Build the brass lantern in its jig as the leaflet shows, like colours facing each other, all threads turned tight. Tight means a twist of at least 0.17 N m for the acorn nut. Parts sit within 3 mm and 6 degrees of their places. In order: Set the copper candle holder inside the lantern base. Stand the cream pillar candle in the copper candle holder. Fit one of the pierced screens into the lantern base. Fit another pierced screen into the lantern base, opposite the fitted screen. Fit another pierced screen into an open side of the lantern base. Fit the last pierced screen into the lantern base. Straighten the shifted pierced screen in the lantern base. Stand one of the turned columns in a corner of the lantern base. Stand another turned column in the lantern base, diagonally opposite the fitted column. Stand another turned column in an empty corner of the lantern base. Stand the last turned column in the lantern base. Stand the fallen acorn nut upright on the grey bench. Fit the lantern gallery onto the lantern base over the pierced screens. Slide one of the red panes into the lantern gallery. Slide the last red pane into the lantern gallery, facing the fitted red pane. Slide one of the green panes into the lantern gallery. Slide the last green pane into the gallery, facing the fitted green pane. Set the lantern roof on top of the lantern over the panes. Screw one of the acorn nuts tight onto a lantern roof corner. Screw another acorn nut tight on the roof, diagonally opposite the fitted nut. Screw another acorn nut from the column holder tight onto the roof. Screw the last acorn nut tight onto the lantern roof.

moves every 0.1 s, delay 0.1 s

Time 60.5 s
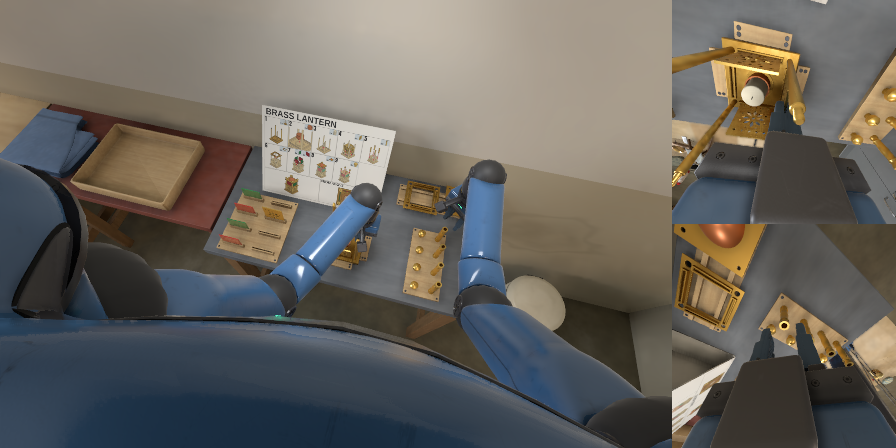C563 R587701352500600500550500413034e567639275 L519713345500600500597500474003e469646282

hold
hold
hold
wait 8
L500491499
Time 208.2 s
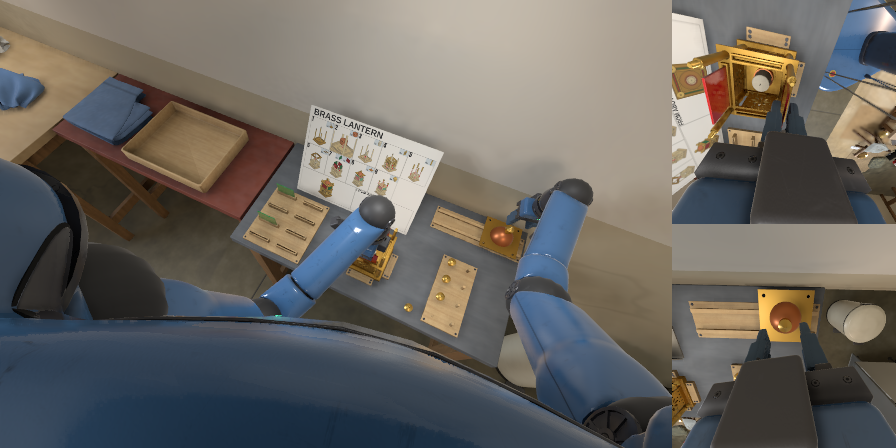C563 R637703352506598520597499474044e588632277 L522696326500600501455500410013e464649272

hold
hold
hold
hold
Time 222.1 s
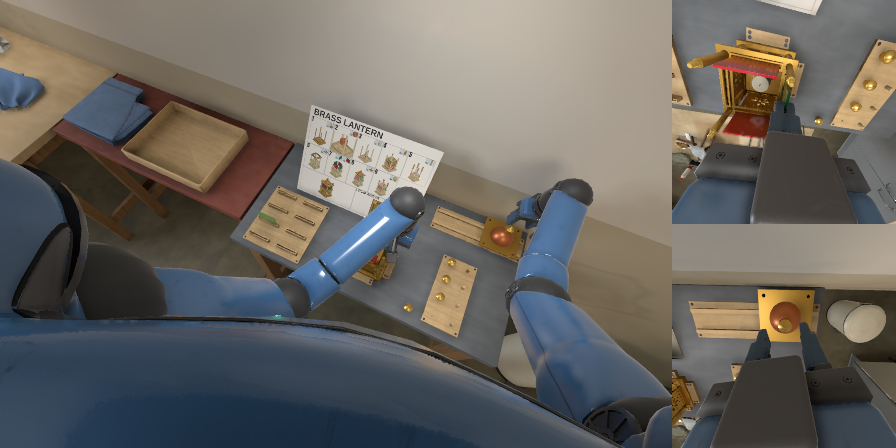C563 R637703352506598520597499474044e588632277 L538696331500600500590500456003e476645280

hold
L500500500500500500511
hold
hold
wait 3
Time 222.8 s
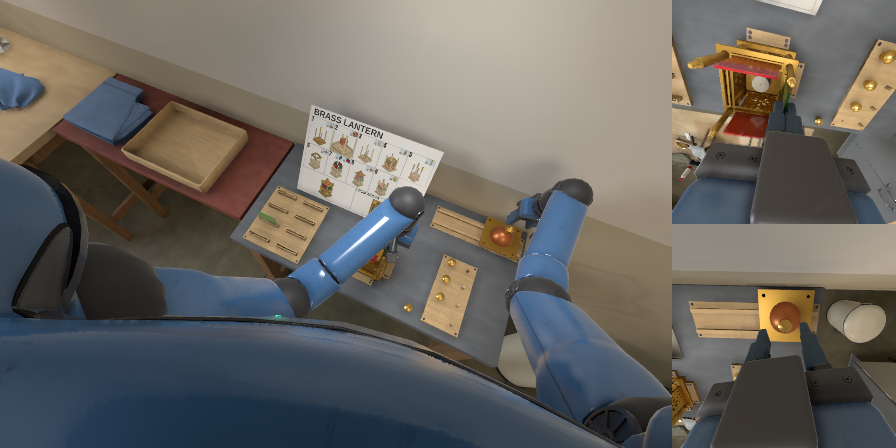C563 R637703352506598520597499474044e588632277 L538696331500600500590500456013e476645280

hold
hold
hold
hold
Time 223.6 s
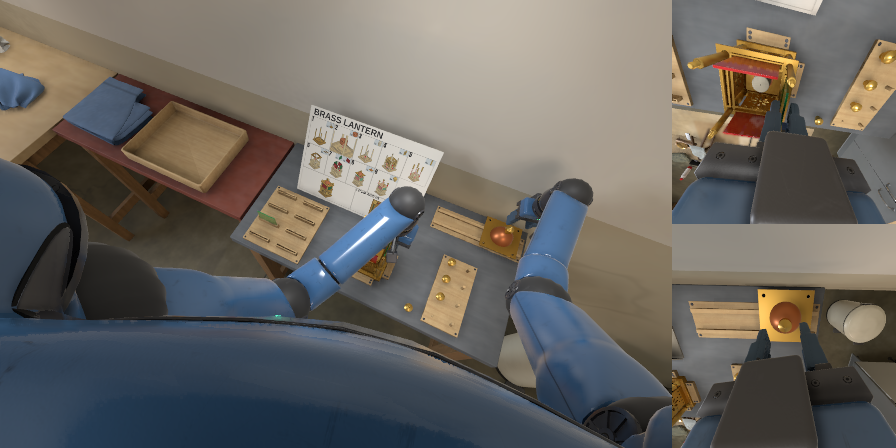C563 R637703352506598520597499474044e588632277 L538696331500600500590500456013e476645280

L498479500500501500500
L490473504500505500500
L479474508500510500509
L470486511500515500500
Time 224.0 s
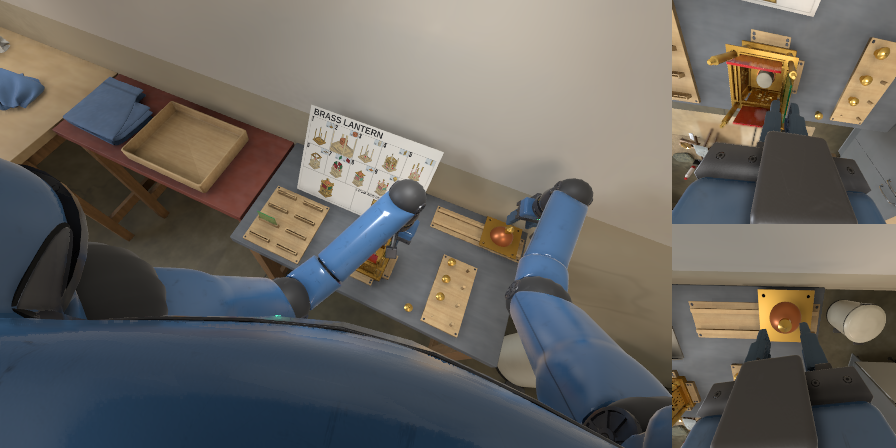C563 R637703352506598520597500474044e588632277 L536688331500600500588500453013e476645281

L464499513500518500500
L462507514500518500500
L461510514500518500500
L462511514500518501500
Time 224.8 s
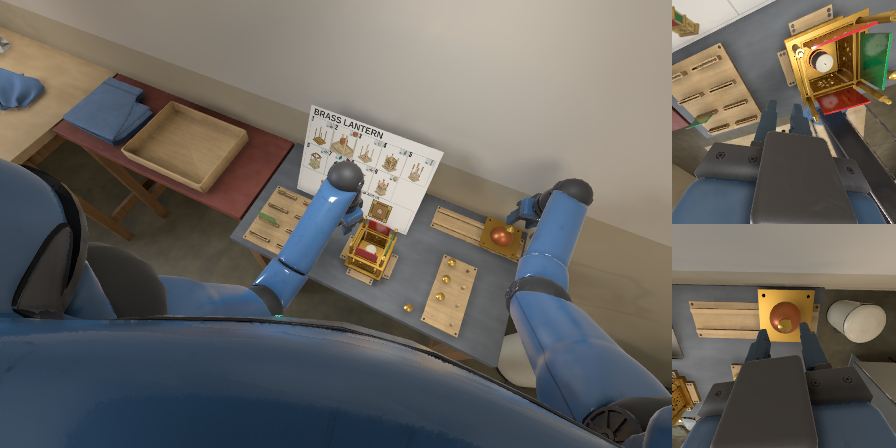C563 R637703352506598520597500474044e588632277 L504691344501600500551500414022e462648277

L462510514500518501500
L462510514500518500500
L462511514500518500500
L462511514501519501500
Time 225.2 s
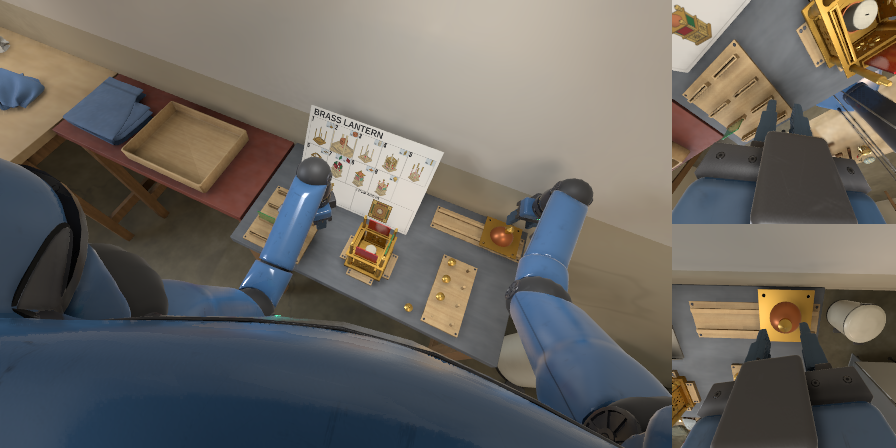C563 R637703352506598520597500474044e588632277 L485696351501600499522499403022e457649277

L462510514501519501500
L462510514500519500500
L463510515500518500500
L463510514501518501500
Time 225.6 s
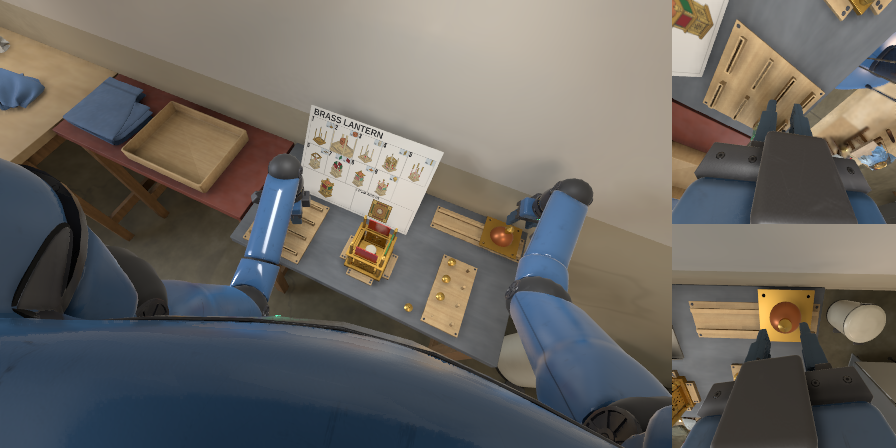C563 R637703352506598520597500474044e588632277 L470701357501600500497500400022e455649278

L462510514501519501500
L462511514500519500500
L464511514500517500500
L473512510501513501500
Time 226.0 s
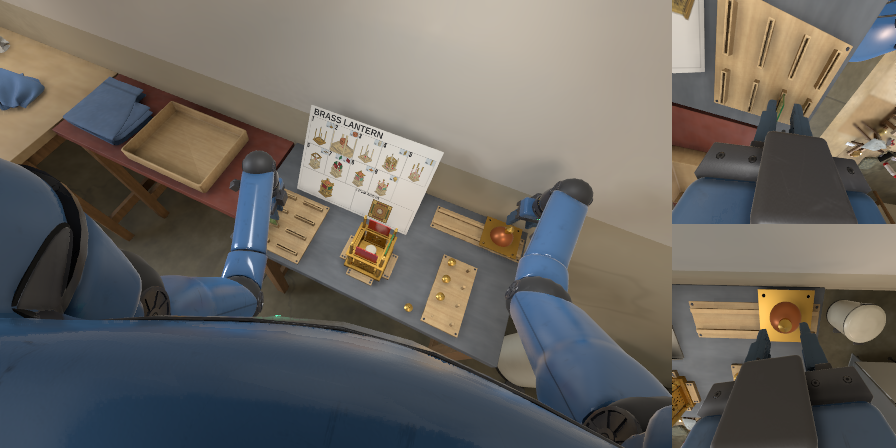C563 R637703352506598520597500474044e588632277 L453706363501600499469500405022e452648283

L483513506501509501500
L492508503
L498502501500501500500
L500500499
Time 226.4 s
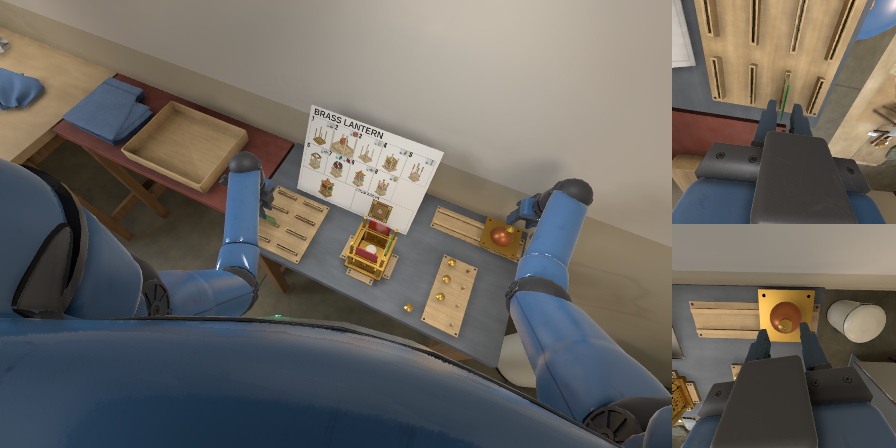C563 R637703352506598520597499474044e588632277 L444711366500600500456500410022e450647286

hold
hold
hold
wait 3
L500507500
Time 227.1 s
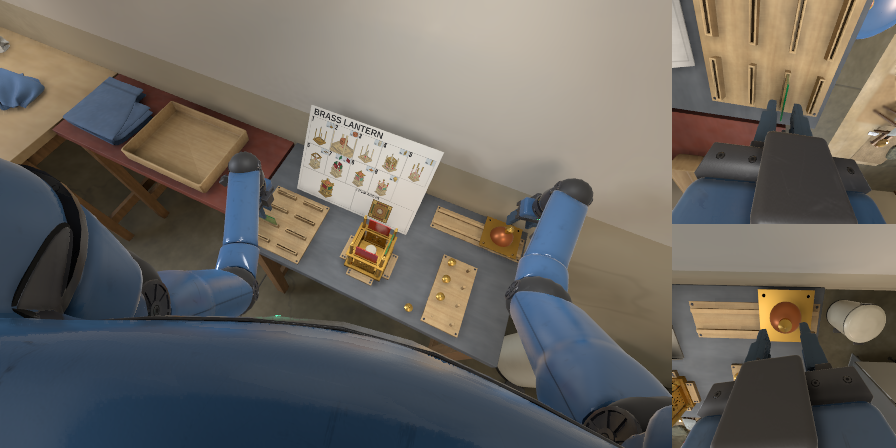C563 R637703352506598520597499474044e588632277 L444711366500600500455500411022e450647286

L500515500
L500517500
L500514500
L500508500
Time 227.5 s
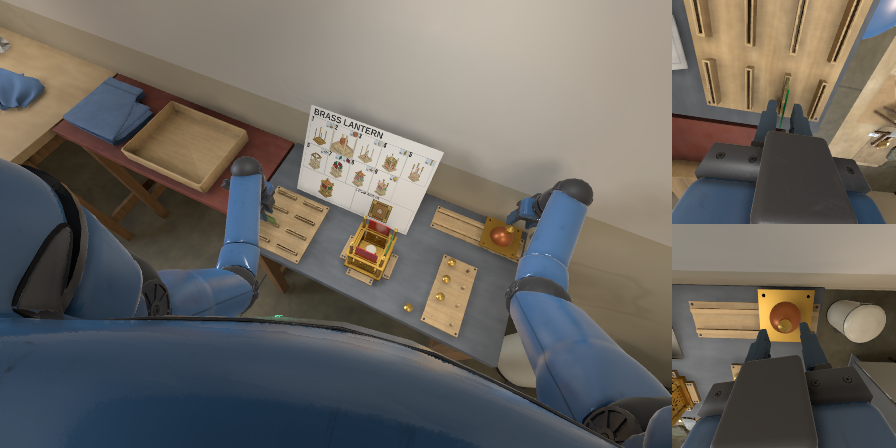C563 R637703352506598520597499474044e588632277 L444716366500600500455500411022e449647287

hold
hold
L500500499500500500493
hold
L500500500
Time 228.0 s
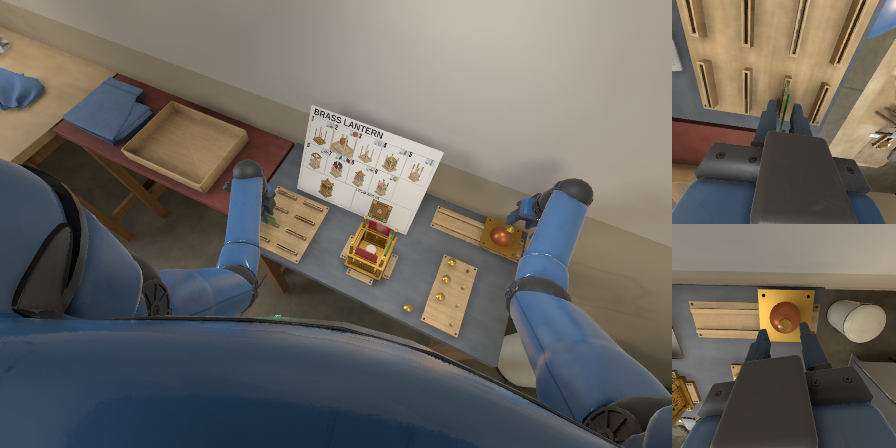C563 R637703352506598520597499474044e588632277 L444718366500600500455500411022e449647287

hold
L500499500500500500494
hold
L500500500500500500497
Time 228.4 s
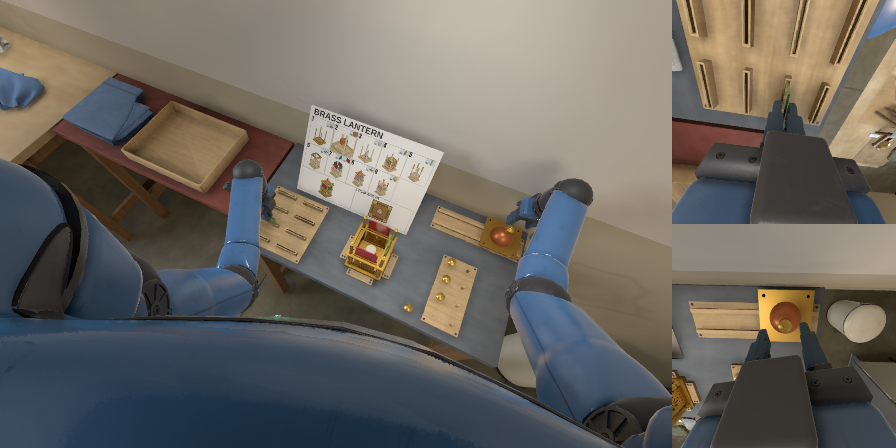C563 R637703352506598520597499474044e588632277 L444718366500600500455500411008e449646287

hold
L500500500500500500497
hold
hold
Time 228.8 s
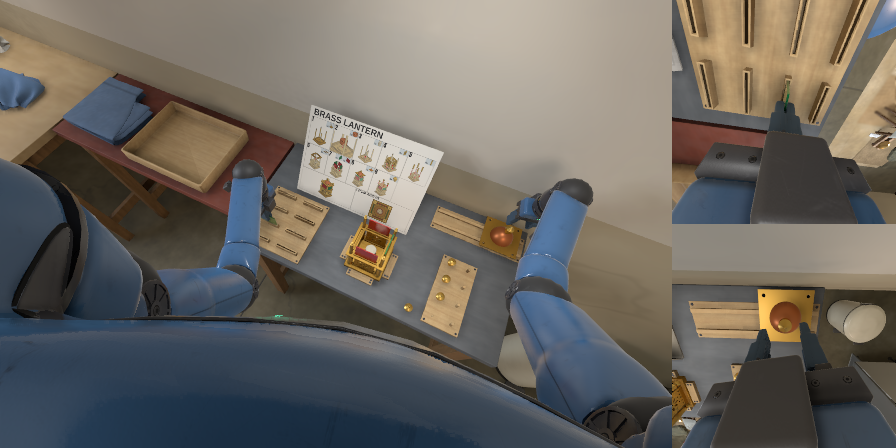C563 R637703352506598520597499474044e588632277 L444718366500600500455500411002e449646288

L500500500500500500504
hold
hold
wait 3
L500489500
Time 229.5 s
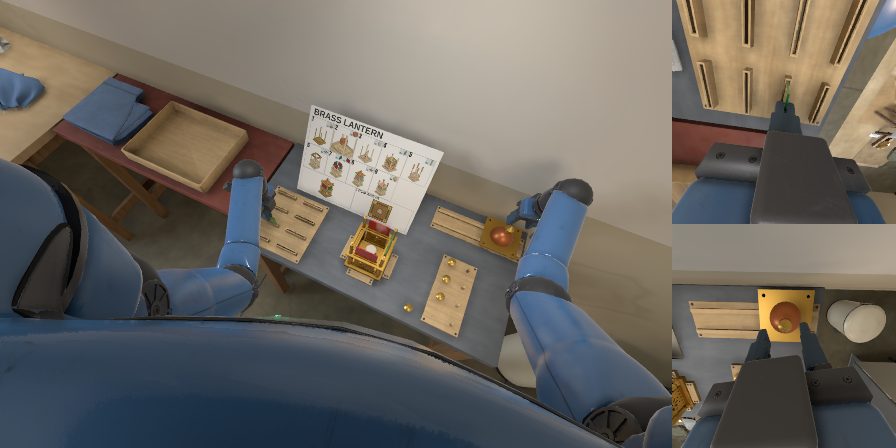C563 R637703352506598520597499474044e588632277 L444718366500600500455500411002e449646288

L501477499501498500500
L510466496501493500500
L519460493500489500500
L526466491499485500500
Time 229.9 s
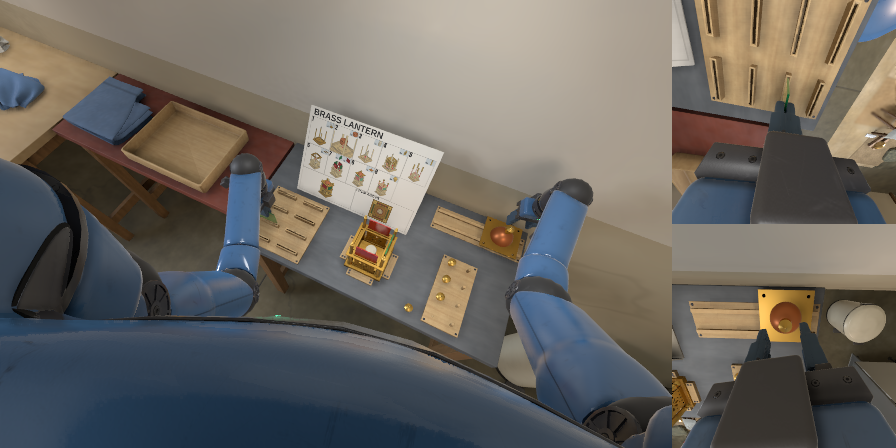C563 R637703352506598520597499474044e588632277 L446709365500600501460501408002e450647285

L530477490499482499500
L531484490500481499500
L530487490500481499500
L530489490500481499500
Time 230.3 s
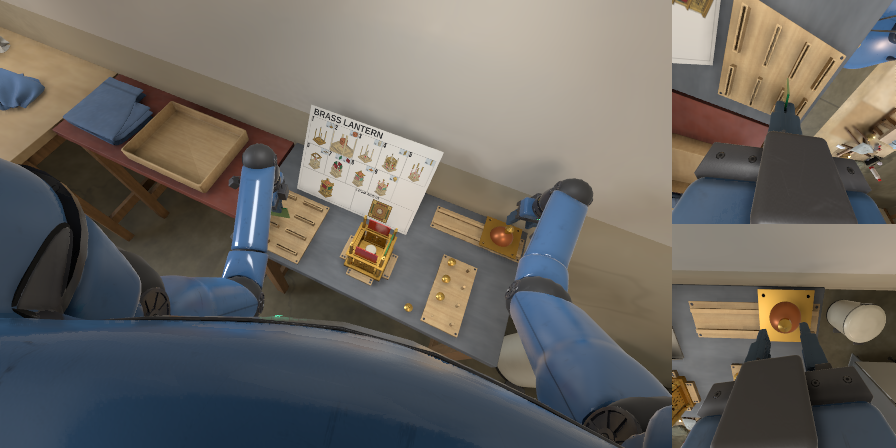C563 R637703352506598520597499474044e588632277 L460697361500600501488501401002e453648281

L530489489500481499500
L530489489500481499500
L531489490500481500500
L531490490500481500500
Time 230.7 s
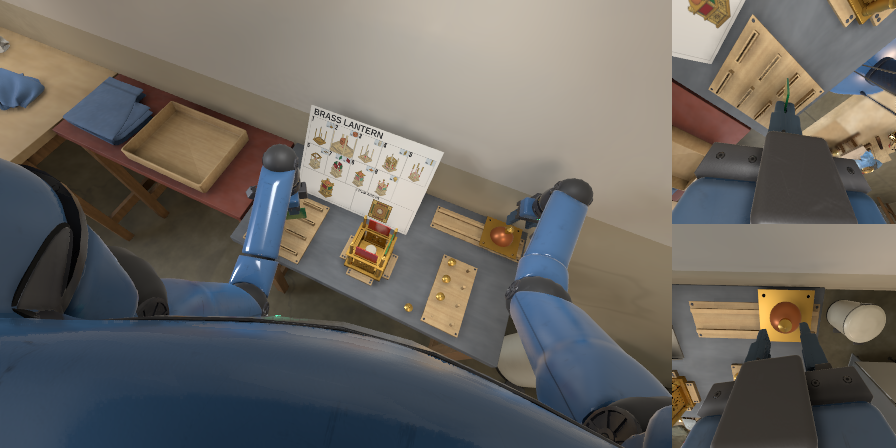C563 R637703352506598520597499474044e588632277 L472692357501600501514501401002e455649279

L530491490500481499500
L530492490500481499500
L530492490500481500500
L530493489499481500500
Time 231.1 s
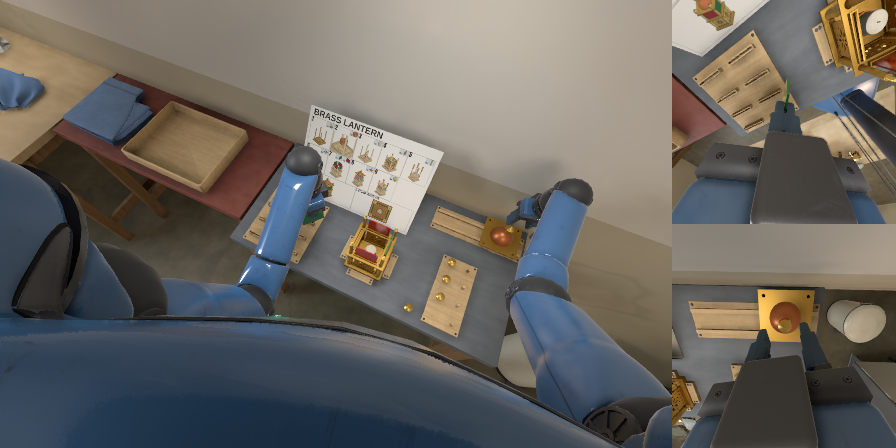C563 R637703352506598520597499474044e588632277 L486688352500600502542502409002e458649278

L530494489499481499500
L530496490500481499500
L530498490500481500500
L530499489499481500500
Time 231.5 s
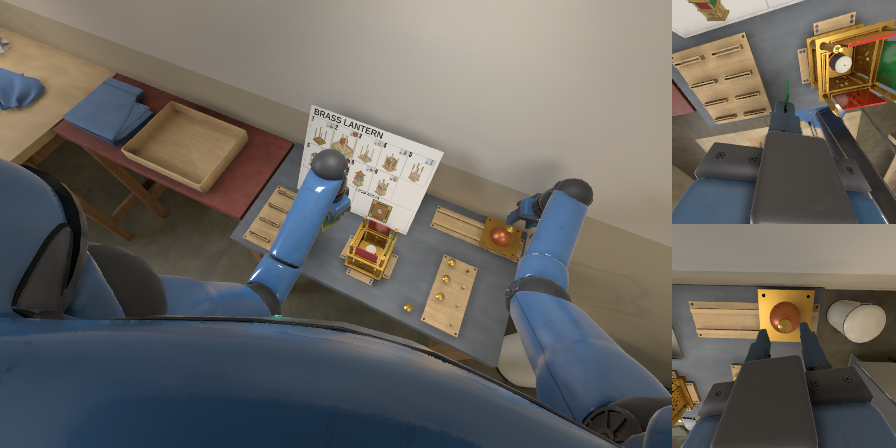C563 R637703352506598520597499474044e588632277 L499686347500600502567501426002e462648279

L529501490499482499500
L527505491499483499500
L523510491499485500500
L515513494500490500500
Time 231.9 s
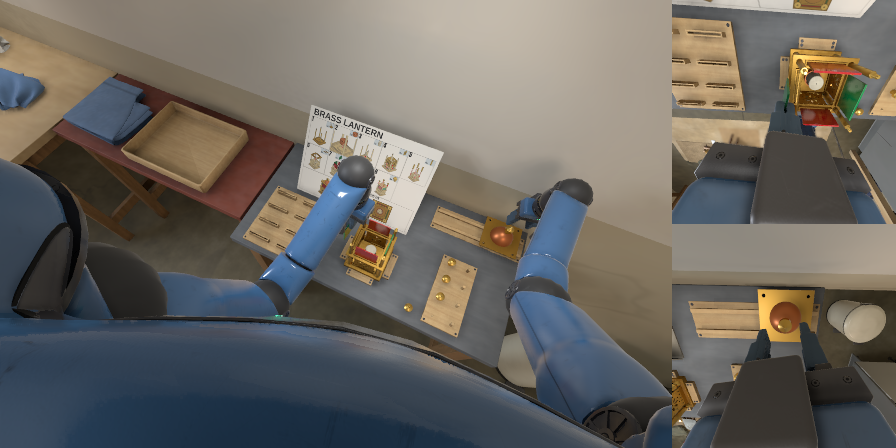C563 R637703352506598520597499474044e588632277 L512687343500600500585500447002e466647280

L508514497500495499500
L502509499
L500503500
hold
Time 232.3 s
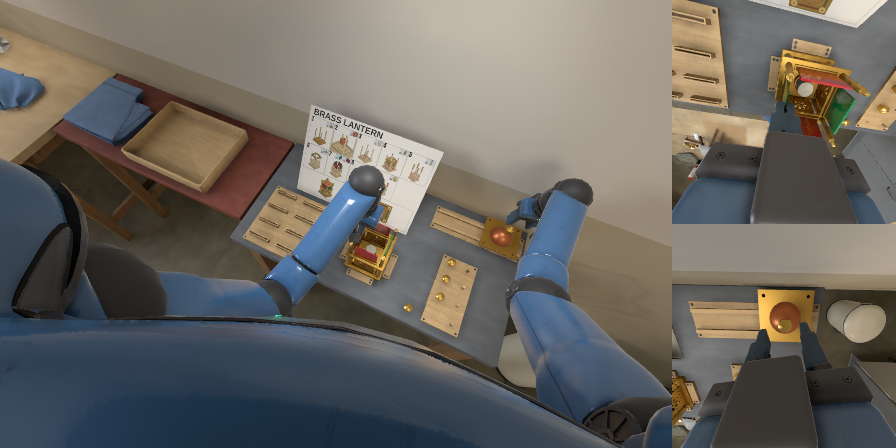C563 R637703352506598520597499474044e588632277 L517692341500600500590500456002e467647280

hold
hold
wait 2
L499501500
L499503500
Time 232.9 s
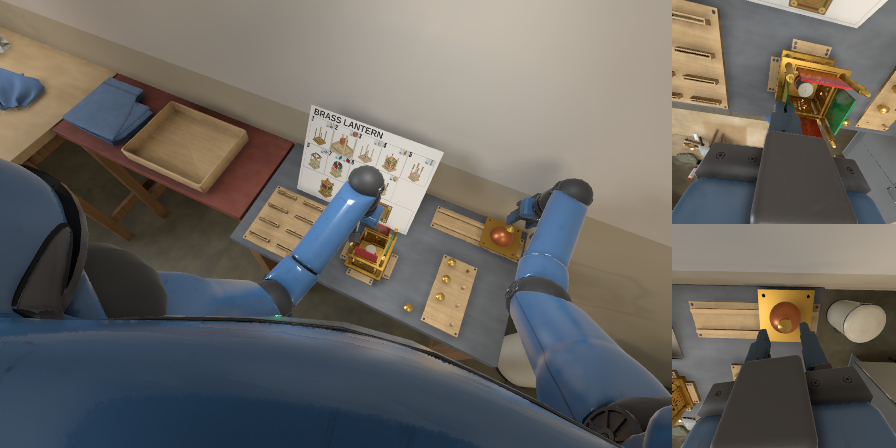C563 R637703352506598520597499474044e588632277 L517692341500600500590500456002e467647280

L499505500501500500500
L500505500
L500505499
L500505499
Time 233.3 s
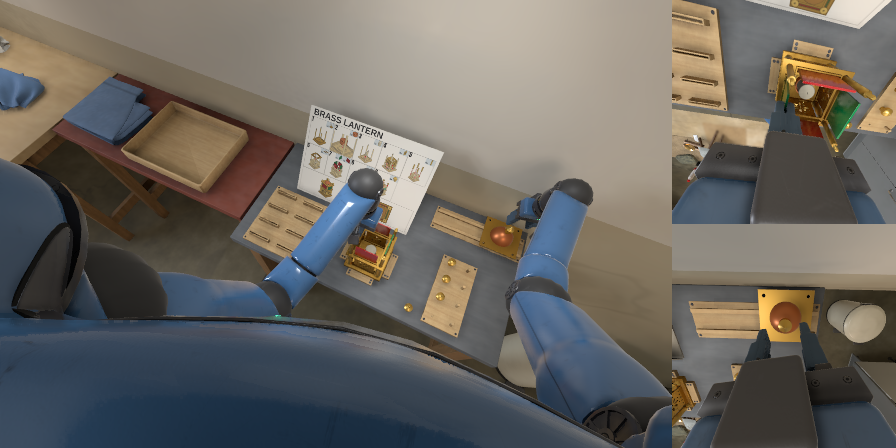C563 R637703352506598520597499474044e588632277 L517694341500600501590500456002e467647279

L500505500
hold
L500500500500500500511
hold
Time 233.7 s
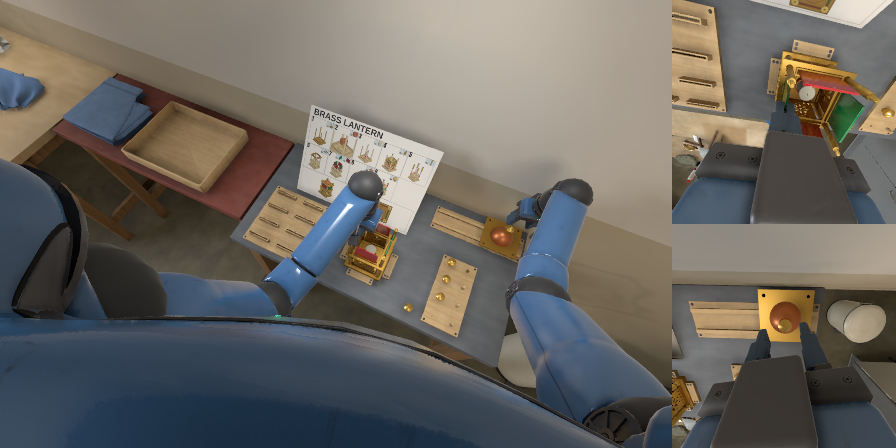C563 R637703352506598520597499474044e588632277 L517696341500600501590500456002e467647279

hold
hold
hold
hold
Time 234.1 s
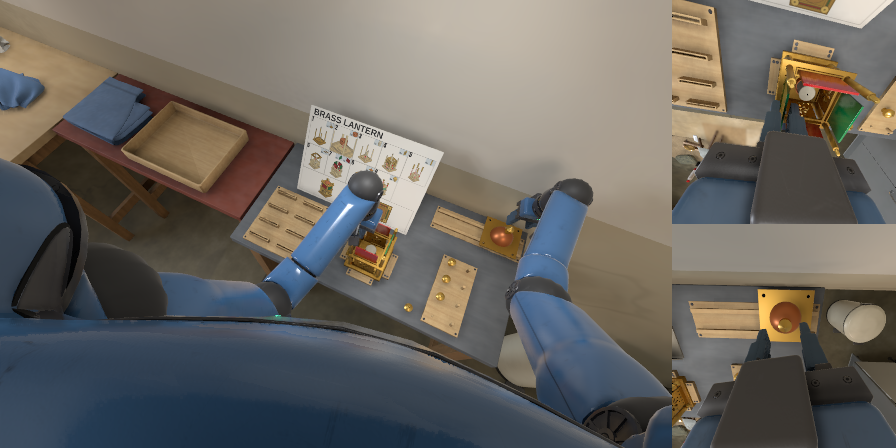C563 R637703352506598520597499474044e588632277 L517696341500600501590500456013e467647279

hold
hold
hold
hold
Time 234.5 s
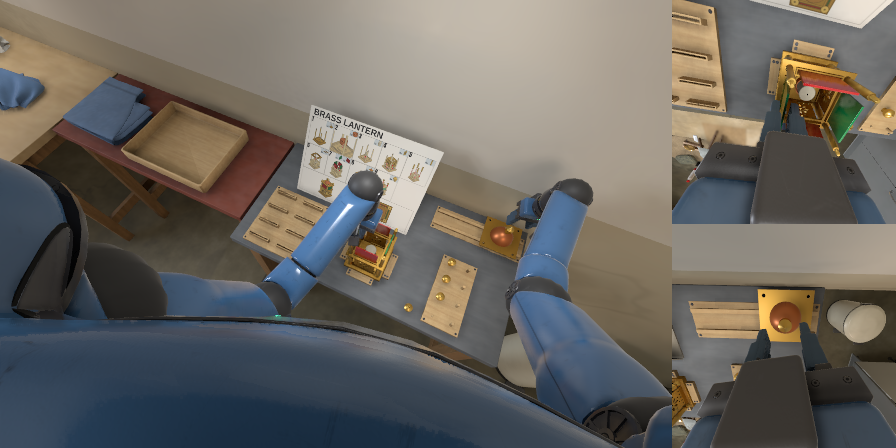C563 R637703352506598520597499474044e588632277 L517696341500600501590500456013e467647279

hold
hold
hold
hold
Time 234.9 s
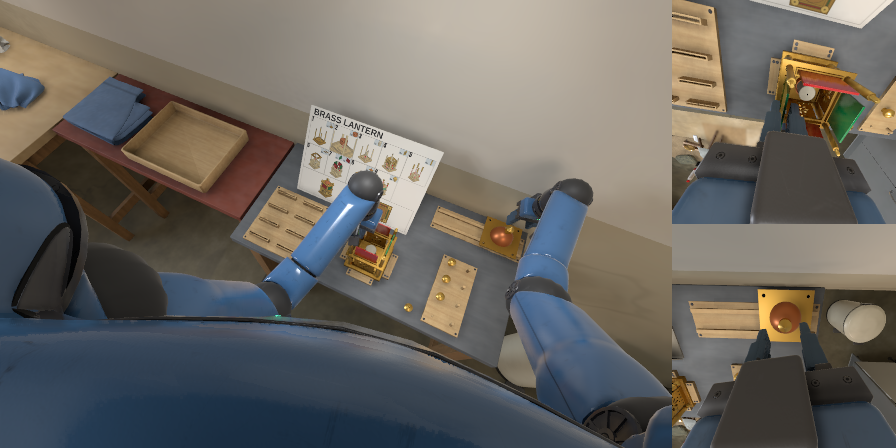C563 R637703352506598520597499474044e588632277 L517696341500600501590500456013e467647279

hold
hold
hold
hold
